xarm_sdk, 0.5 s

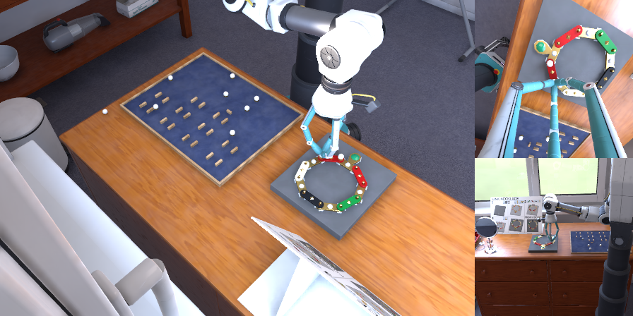R 481 -298 54, 1 0 -100, 27 -96 0, 0, tips 0 -5 199, 5 3 199, -5 4 199. Base. Camera 998 -736 837, -58 24 -78, 42 91 -3
arm.set_servo_cartesian([480.6, -298.4, 54.5, 179.8, -0.3, 15.9])
arm.set_gripper_position(0)
arm.move_thumb(0.0, -4.6, 199.4)
arm.move_index(5.4, 3.3, 199.1)
arm.move_middle(-4.8, 3.6, 199.2)
base.move(0.0, 0.0, 0.0)

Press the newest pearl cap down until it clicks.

arm.set_servo_cartesian([457.7, -325.1, 68.9, 180.0, 0.0, 15.9])
arm.set_gripper_position(41)
arm.move_thumb(0.0, -13.5, 198.9)
arm.move_index(11.3, 6.8, 198.7)
arm.move_middle(-11.2, 6.5, 198.8)
base.move(-0.2, -0.1, 0.0)
